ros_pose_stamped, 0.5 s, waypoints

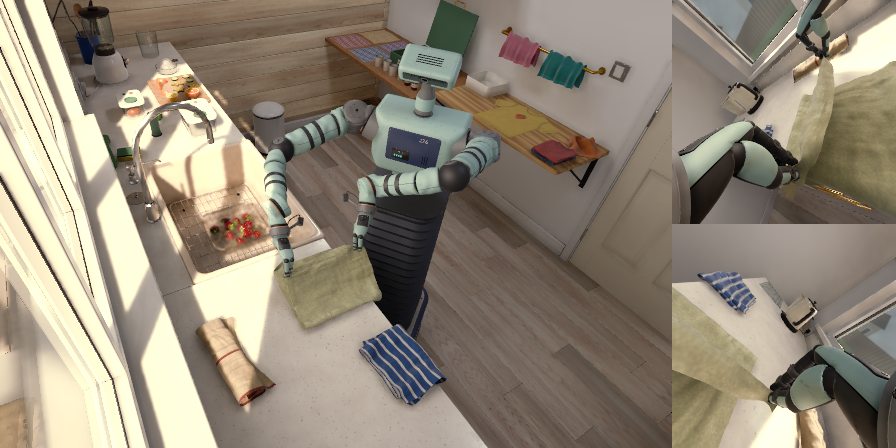R 641 -206 1027, 22 8 -97, 73 64 22, 0, tips 13 31 105, 18 41 105, 5 41 106. L 434 -55 1024, 11 3 -99, -97 -24 -11, 0, tips 12 -31 105, 19 -42 106, 3 -42 106. Base. Camera 1438 241 2063, -69 -26 -67, -40 92 6
right_pose: {position: {x: 0.6405, y: -0.2064, z: 1.0268}, orientation: {x: 0.414, y: 0.903, z: 0.081, w: 0.085}}
right_gripper: {position: 0.0000}
right_thumb: {thumb_x: 0.0127, thumb_y: 0.0313, thumb_z: 0.1050}
right_index: {index_x: 0.0176, index_y: 0.0407, index_z: 0.1050}
right_middle: {middle_x: 0.0046, middle_y: 0.0412, middle_z: 0.1057}
left_pose: {position: {x: 0.4336, y: -0.0549, z: 1.0239}, orientation: {x: -0.785, y: 0.617, z: -0.034, w: 0.045}}
left_gripper: {position: 0.0000}
left_thumb: {thumb_x: 0.0124, thumb_y: -0.0314, thumb_z: 0.1049}
left_index: {index_x: 0.0186, index_y: -0.0422, index_z: 0.1055}
left_middle: {middle_x: 0.0029, middle_y: -0.0422, middle_z: 0.1058}
base: {forward: 0.0000, left: 0.0000, turn_left: 0.000}

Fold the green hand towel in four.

right_pose: {position: {x: 0.6193, y: -0.2354, z: 1.0006}, orientation: {x: 0.401, y: 0.913, z: 0.056, w: 0.055}}
right_thumb: {thumb_x: 0.0148, thumb_y: 0.0545, thumb_z: 0.0953}
right_index: {index_x: 0.0159, index_y: 0.0257, index_z: 0.0980}
right_middle: {middle_x: 0.0036, middle_y: 0.0339, middle_z: 0.1017}
left_pose: {position: {x: 0.4114, y: -0.0841, z: 0.9977}, orientation: {x: -0.787, y: 0.616, z: -0.020, w: 0.029}}
left_thumb: {thumb_x: 0.0147, thumb_y: -0.0553, thumb_z: 0.0948}
left_index: {index_x: 0.0162, index_y: -0.0273, index_z: 0.0979}
left_middle: {middle_x: 0.0040, middle_y: -0.0337, middle_z: 0.1010}
base: {forward: 0.0001, left: 0.0001, turn_left: 0.000}
